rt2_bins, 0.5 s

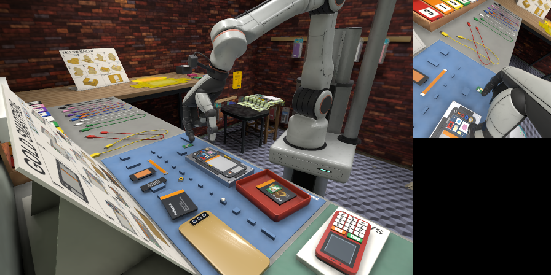R 488 -234 53, 19 23 -95, -24 -93 -28, 52, tips 21 17 176, 21 117 178, 9 62 105, -14 57 94, -30 55 85. Base. Camera 1014 154 344, -75 -52 -41, -57 82 -1

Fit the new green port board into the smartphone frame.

0 125 116 131 115 131 125 205 130 138 112 131 111 111 128 128 128 128 128 128 128 128 128 128 128 128
